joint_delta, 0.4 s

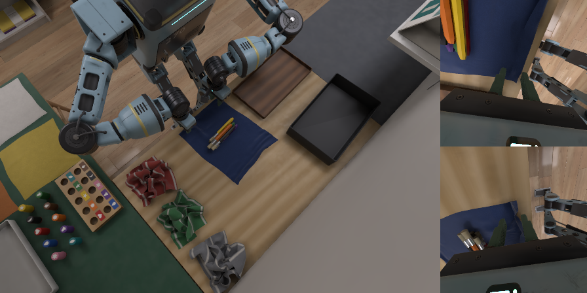R joints 94 60 -92 139 -112 85 -12, 323 -231 45, 2 0 -100, -100 -3 -2, 32. L joints 98 5 -95 110 73 -89 18, 321 -53 42, -1 -1 -100, -100 -4 1, 32. Torso joints 426. Base. Camera 721 -421 1004, -23 23 -94, 70 71 0

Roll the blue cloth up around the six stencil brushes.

R488497494492484492498500 L494500494495492505497500 B500500500
